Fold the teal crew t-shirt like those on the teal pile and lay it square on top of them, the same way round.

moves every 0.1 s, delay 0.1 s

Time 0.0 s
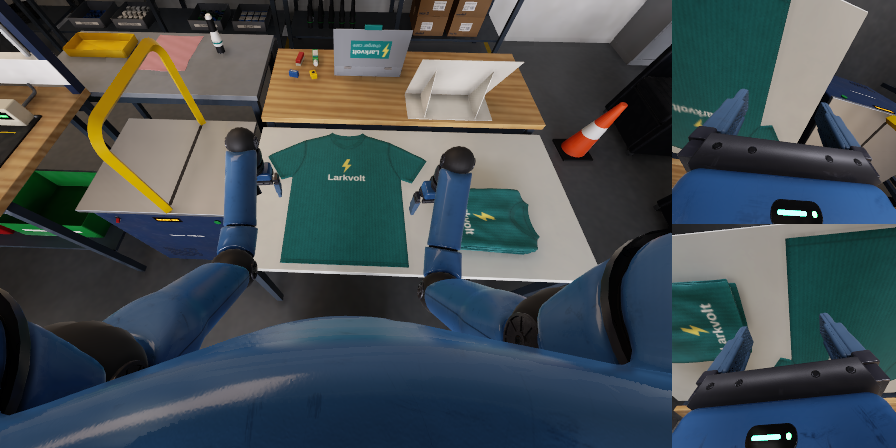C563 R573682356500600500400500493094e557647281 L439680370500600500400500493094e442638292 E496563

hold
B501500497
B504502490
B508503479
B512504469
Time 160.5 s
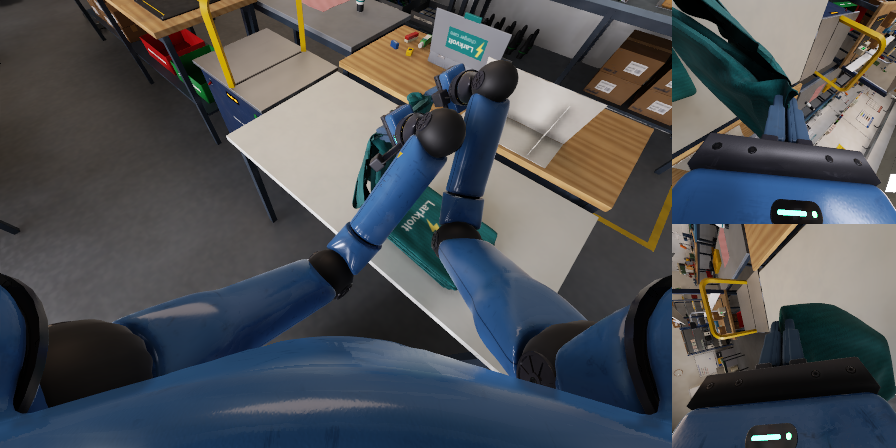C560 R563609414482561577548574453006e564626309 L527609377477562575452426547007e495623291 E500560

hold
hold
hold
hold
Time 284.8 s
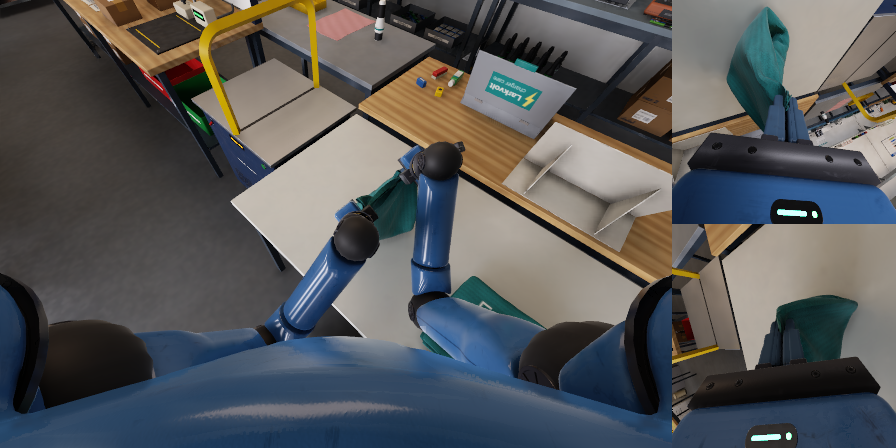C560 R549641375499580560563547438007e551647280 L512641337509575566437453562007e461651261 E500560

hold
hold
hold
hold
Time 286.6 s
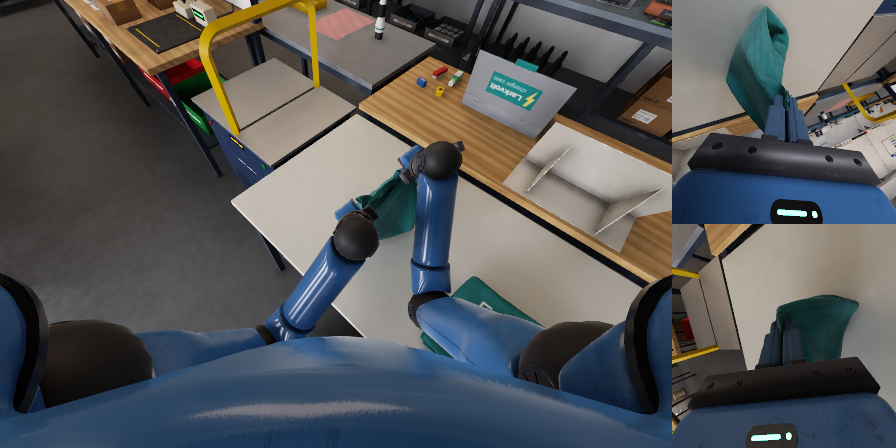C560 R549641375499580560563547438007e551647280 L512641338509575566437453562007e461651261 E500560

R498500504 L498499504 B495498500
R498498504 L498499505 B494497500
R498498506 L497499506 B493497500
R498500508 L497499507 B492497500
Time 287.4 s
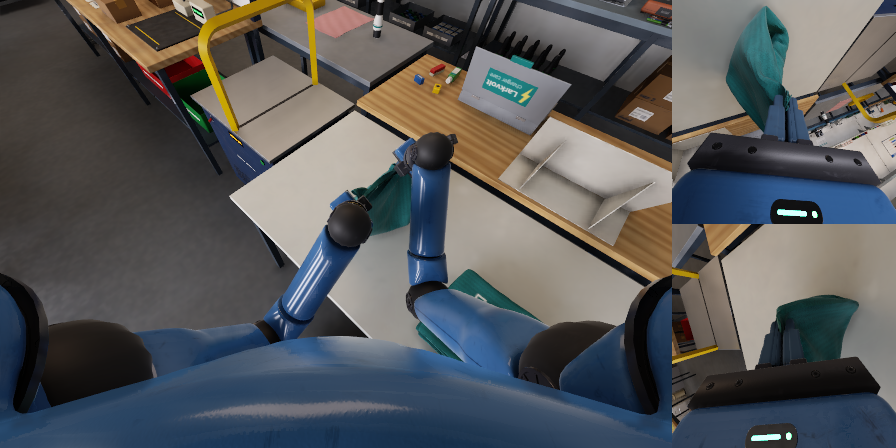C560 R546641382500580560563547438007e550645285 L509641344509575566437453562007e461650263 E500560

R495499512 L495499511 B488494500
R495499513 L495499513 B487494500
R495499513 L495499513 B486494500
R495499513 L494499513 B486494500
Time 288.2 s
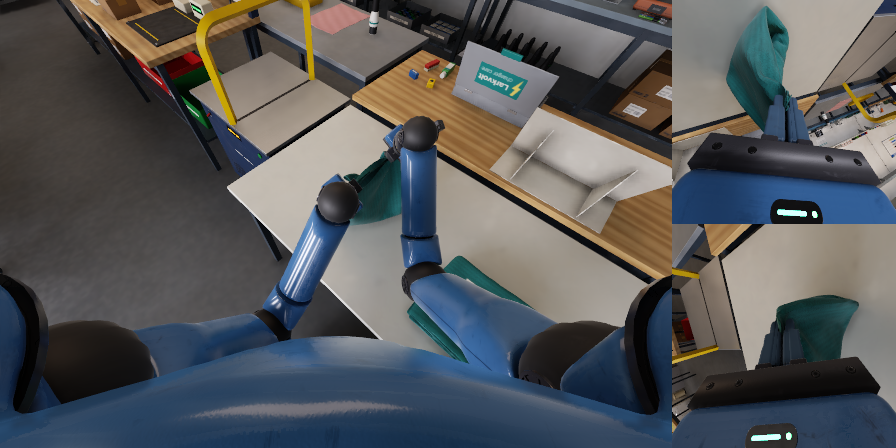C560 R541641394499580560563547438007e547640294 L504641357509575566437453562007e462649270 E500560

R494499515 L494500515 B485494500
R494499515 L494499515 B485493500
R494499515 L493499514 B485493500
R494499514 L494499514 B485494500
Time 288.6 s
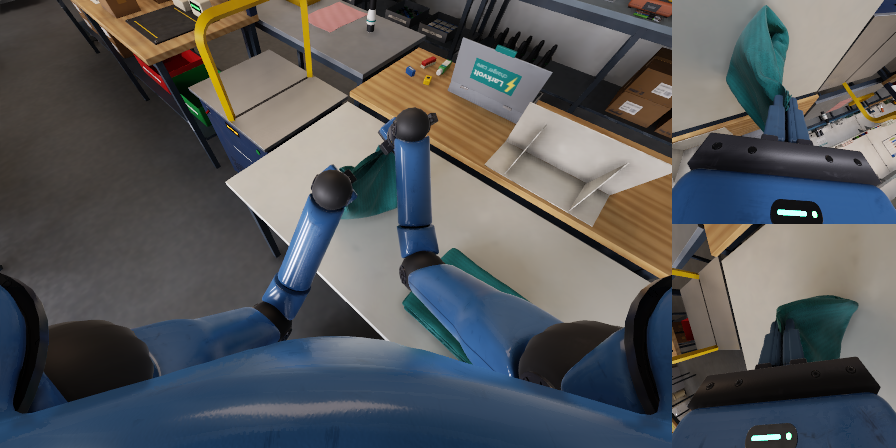C560 R538641401500580560563547438007e546637298 L501641364509575566437453562007e462648273 E500560

R494499514 L494499514 B485494500
R494499514 L494499513 B486494500
R494499514 L494500513 B487494500
R495500513 L495500513 B487495500
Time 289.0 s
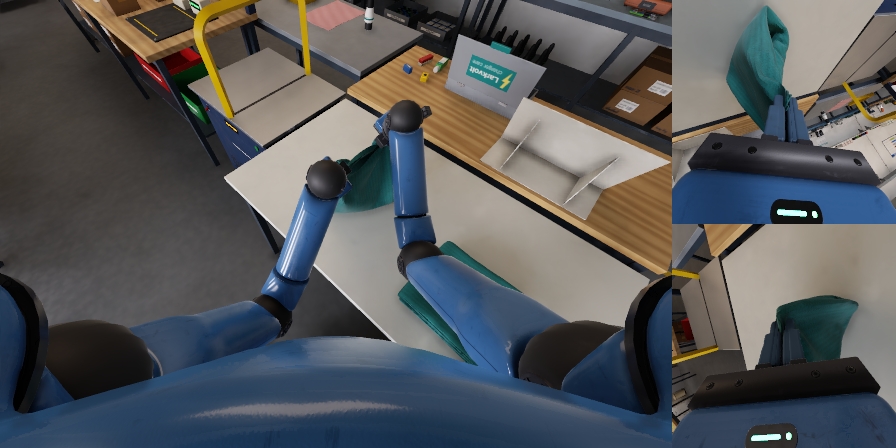C560 R535641407499580560563547438007e545633303 L499641370509575566437453562007e462646277 E500560

R495499512 L495499512 B488495500
R495499511 L495499511 B488495500
R496499510 L495499510 B489495500
R497499509 L495499509 B490496500
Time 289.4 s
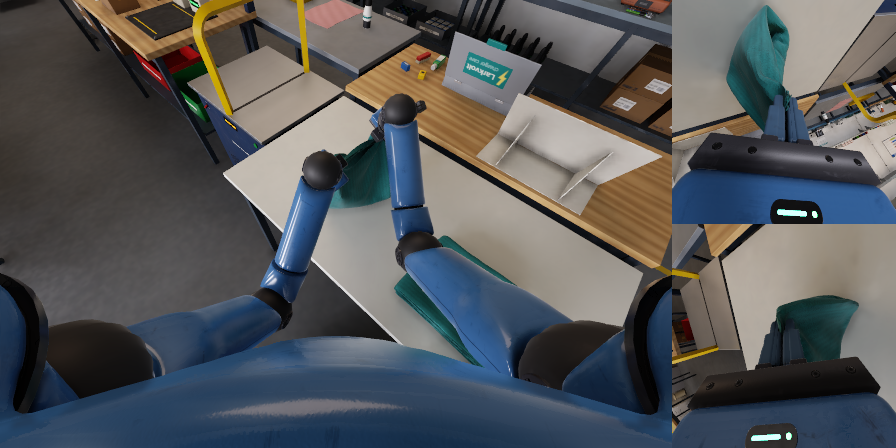C560 R533641413499580560563547438007e543630307 L496641375509575566437453562007e462645280 E500560

R496499509 L496499508 B492496500
R496500508 L497500507 B492497500
R497500507 L497500507 B493497500
R498499506 L497500506 B494497500
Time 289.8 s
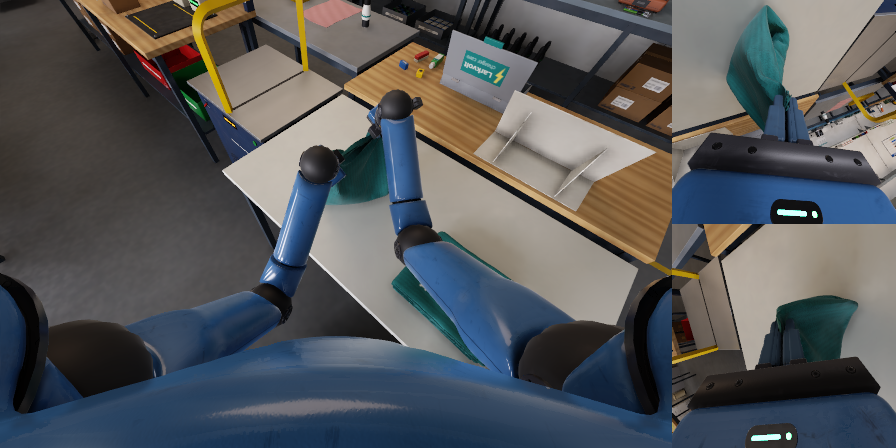C560 R532641416499580560563547438007e542627309 L495641379509575566437453562007e461644282 E500560

R498499504 L498499504 B496498500
R499499503 L499499503 B497499500
R499500502 B497499499
hold
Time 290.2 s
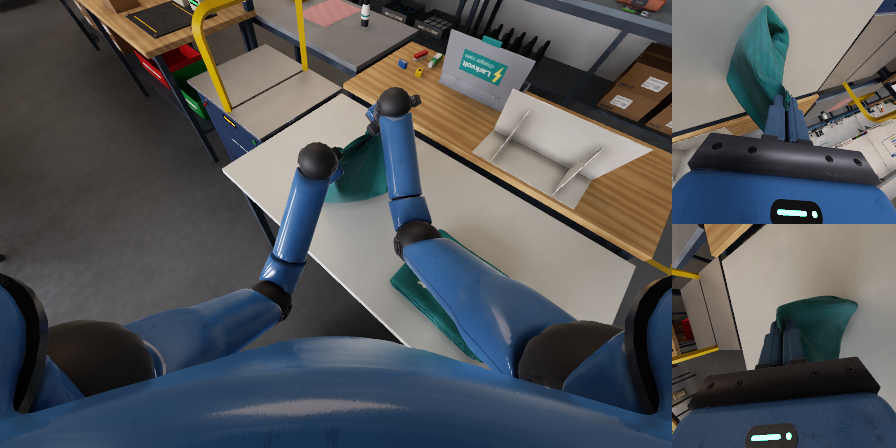C560 R531641418499580560563547438007e542626311 L494641381509575566437453562007e461644283 E500560

R499499500
hold
L499499500
hold
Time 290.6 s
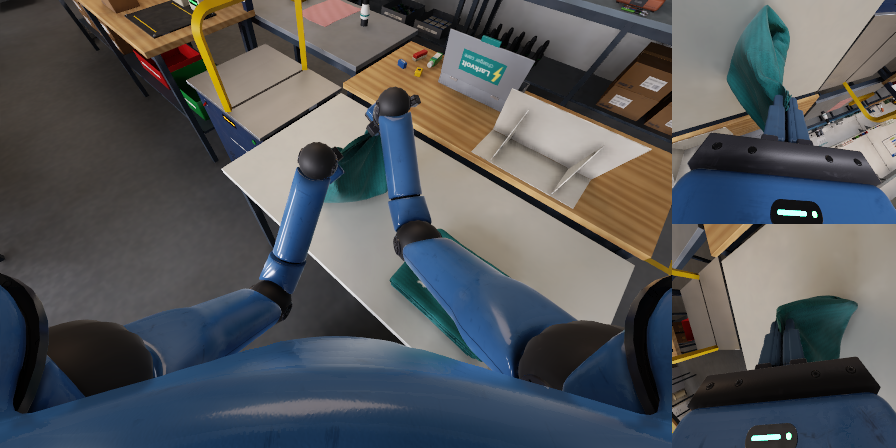C560 R531641418499580560563547438007e542626310 L494641381509575566437453562007e462643283 E500560

hold
hold
hold
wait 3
R502506497500499501500 L502507497500500501500
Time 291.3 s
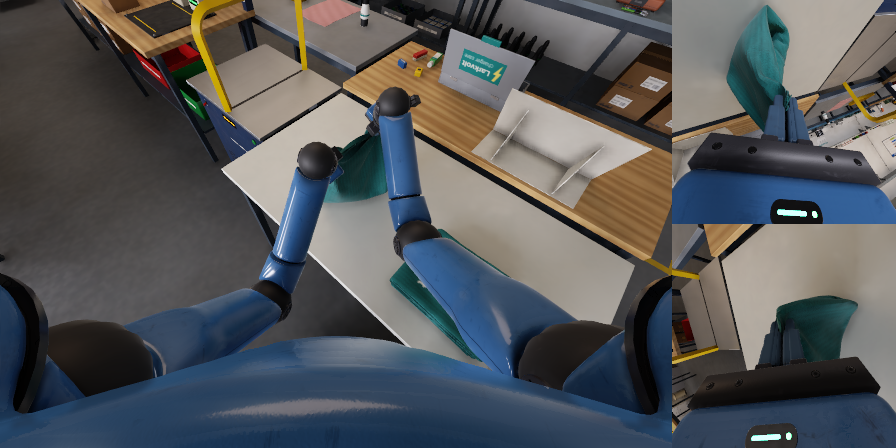C560 R531641418499580560563547438007e542626310 L494641381509575566437453562007e461643283 E500560

R504513494499499502500 L505515494499499501500
R506517492499499503500 L506518492499499502500
R507518492499498503500 L506518491500499502500
R508520491499498503500 L507519490500499502500
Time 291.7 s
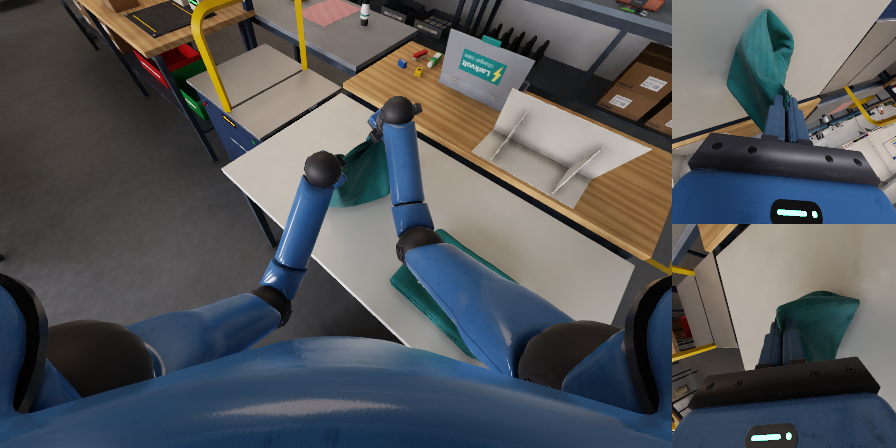C560 R533647416496581559562548438007e544628308 L496647379506576565438452562007e462645280 E500560

R507521490499499503500 L508521490499499503500
R508522490499499503500 L508522490499498503500
R509522490499498503500 L509522490499499502500
R509522489498498503500 L509523489499499502500
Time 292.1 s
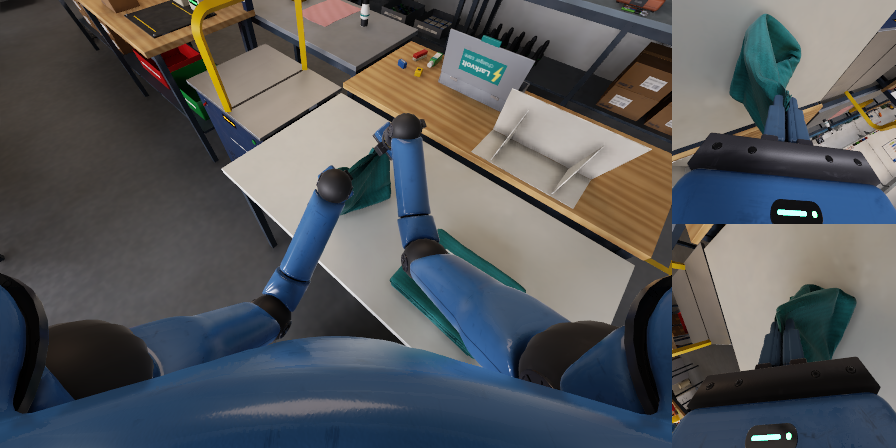C560 R536657412491582557562549439006e547633303 L499657375502577564438451561007e462647276 E500560

R510523489498498503500 L510523489500498503500
R511524488499498504500 L511523488500499503500
R511524487499498504500 L511523488499499503500
R511523487499498504500 L512524488499498503500
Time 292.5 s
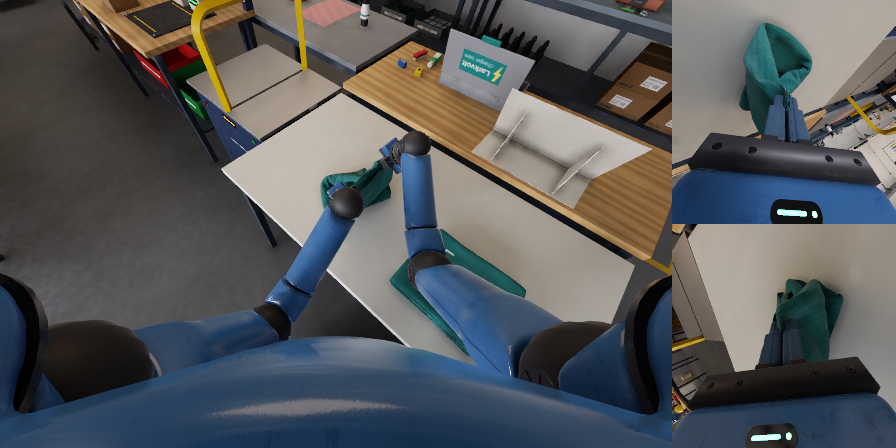C560 R541668407485582555561551439006e551637298 L504668369498577563439449560007e462648271 E500560

R512524487499498503500 L513524487
R513524487499498503500 L512523487499499502500
R513523487499498504500 L512523487499499503500
R512523486499498504500 L513523486500499503500
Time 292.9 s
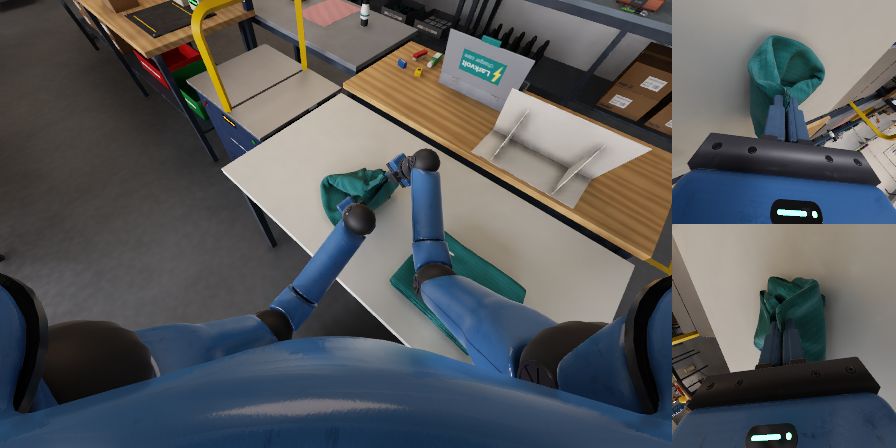C560 R546678401479583552560553440006e554641292 L510678364493578562439447560007e463649268 E500560

R513522486499498503500 L513522486499498503500
R513521486499498503500 L513521487499498503500
R513520487499498503500 L513520487499499503500
R512520486499499503500 L513520486499499502500
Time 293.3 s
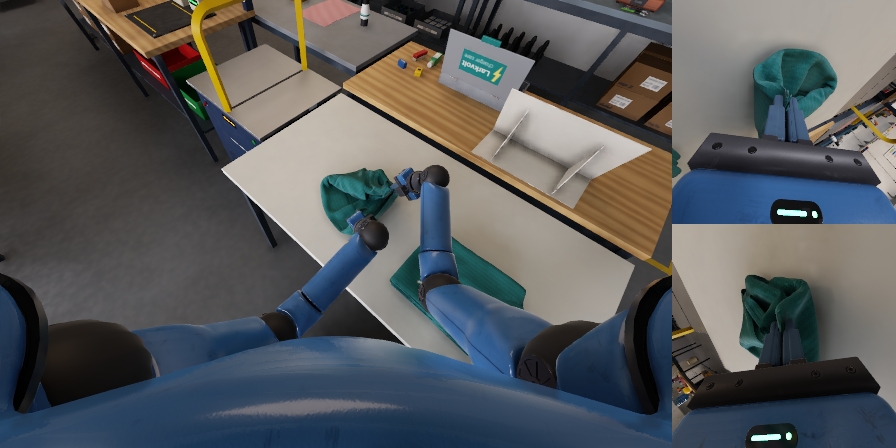C560 R552688395473582550560555441006e557643287 L515688358488578561441445559007e465648267 E500560

R512519486499499502500 L513519487499499502500
R513518487499498502500 L513517487500499502500
R512517487499498502500 L513516487500498502500
R512515487499499502500 L512516488499498502500
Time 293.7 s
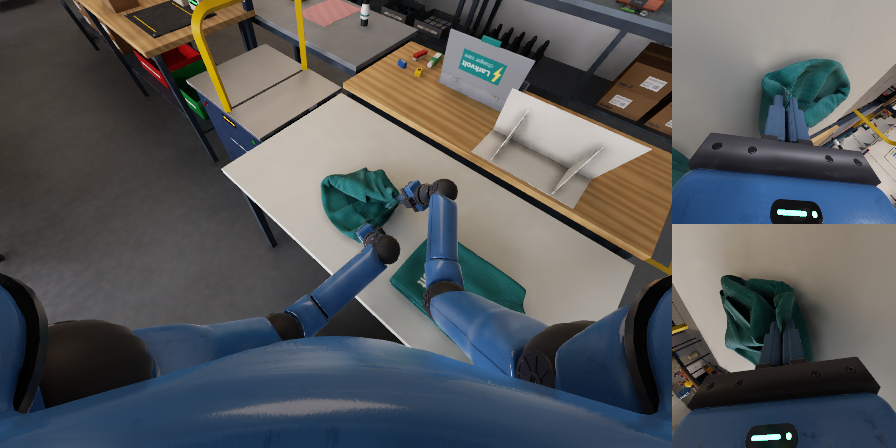C560 R558697389469582548559556442006e559645283 L521697352485578560441444558007e468648266 E500560

R511514488500499502500 L511514489499499502500
R510514489500499502500 L511513489499499502500
R509511490499499502500 L509511490499499502500
R506506494 L506506494
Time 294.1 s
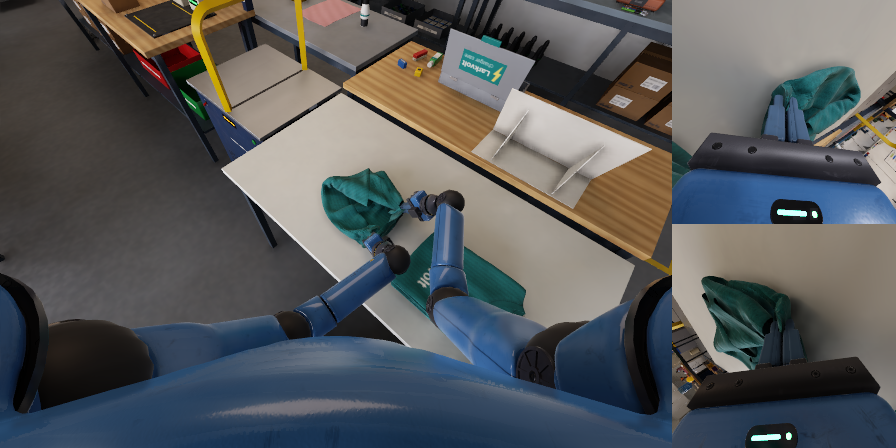C560 R562703384466582547558557442006e561646280 L526703347481579559442443558007e473646267 E500560

R502502498
hold
L499500500
hold
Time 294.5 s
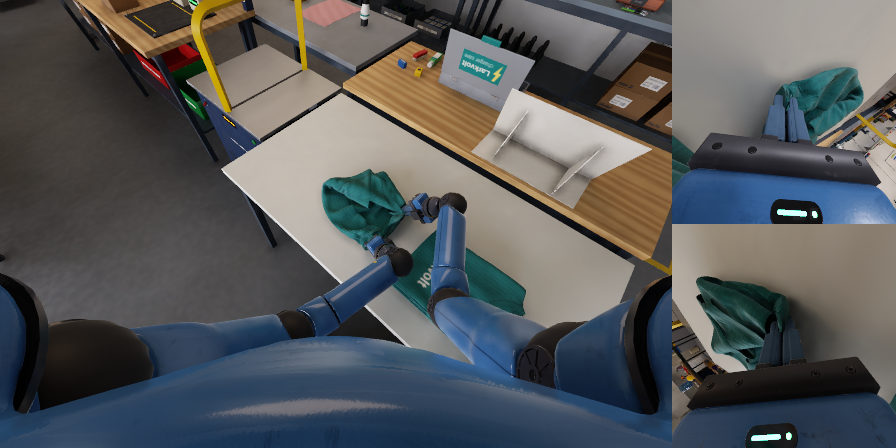C560 R563704383465582546558557442006e562646279 L527704347480579558442443558007e474646267 E500560

hold
hold
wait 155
R500500500500500500528 L500500500500500500528
hold
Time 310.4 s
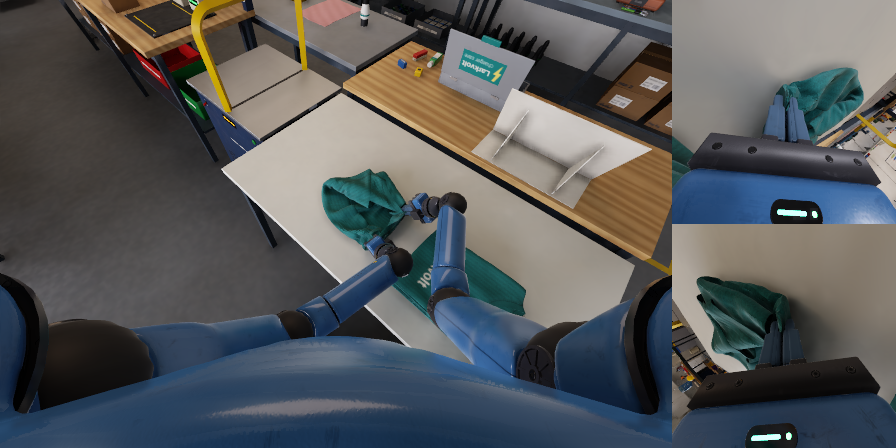C560 R563704383465582546558557442006e562646280 L527704347480579558442443558007e474646267 E500560

R500499500
hold
hold
hold
